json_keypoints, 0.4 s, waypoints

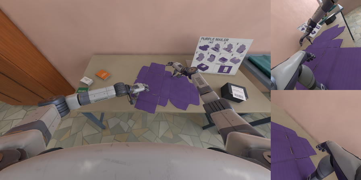R 766 -325 822, 44 21 -87, 79 37 49, 96, tips 16 -14 122, 21 106 124, 4 106 125, -13 107 122, -28 104 102. L 510 -52 810, 16 -26 -95, -49 82 -31, 96, tips 16 8 123, 21 -106 124, 4 -106 125, -13 -107 122, -28 -104 102. Base. Head 0 54. Camera 122 1 1402, 58 0 -81, 0 -100 0
{"right": {"points": [713.3, -350.1, 926.5, 720.6, -346.5, 793.5, 812.2, -303.5, 850.2], "thumb": [15.5, -13.7, 122.4], "index": [21.1, 105.6, 124.2], "middle": [4.0, 106.3, 125.3], "ring": [-12.5, 106.7, 121.6], "little": [-28.1, 104.4, 102.2]}, "left": {"points": [490.1, -21.3, 924.2, 481.2, -5.0, 792.2, 538.2, -99.6, 827.7], "thumb": [16.1, 7.9, 123.3], "index": [21.2, -105.5, 124.3], "middle": [3.8, -106.0, 125.3], "ring": [-13.0, -107.3, 121.8], "little": [-28.0, -104.2, 102.3]}, "base": [0.0, 0.0, 0.000], "head": [0.000, 0.948]}

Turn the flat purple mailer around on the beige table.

{"right": {"points": [718.3, -282.5, 925.4, 724.5, -278.8, 792.3, 816.5, -235.9, 848.3], "thumb": [16.4, -12.5, 122.4]}, "left": {"points": [430.5, -8.1, 923.1, 422.6, 8.3, 791.1, 468.6, -92.0, 826.8], "thumb": [16.3, 7.9, 123.1], "index": [21.1, -105.5, 124.4], "middle": [3.9, -106.2, 125.3], "ring": [-12.9, -106.6, 121.8], "little": [-27.9, -104.5, 102.4]}, "head": [-0.003, 0.947]}
